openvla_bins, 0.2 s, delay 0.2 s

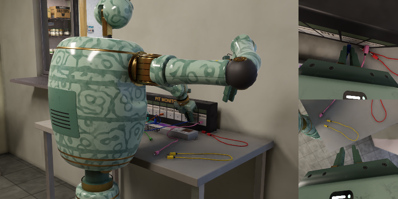R 310 -5 1311, -17 90 41, 83 -9 55, 23. L 223 108 1814, 35 79 51, 72 12 -68, 11. Base. Camera 1311, 0 -98 -18

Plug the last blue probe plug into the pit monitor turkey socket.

128 128 128 128 128 128 53 128 128 128 128 128 128 0 128 128 128
